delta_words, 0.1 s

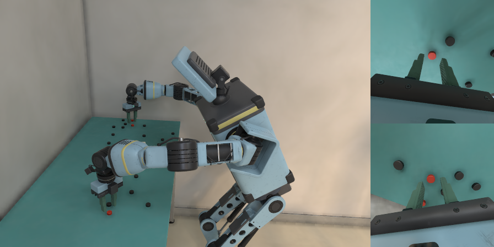R -313 745 1783, -1 100 0, -75 -1 -66, 36. L -260 746 925, 1 100 0, 64 0 77, 36. Base. Camera 786, 2 39 92, 100 -5 0

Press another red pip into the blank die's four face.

R tipaway 0 L down 1
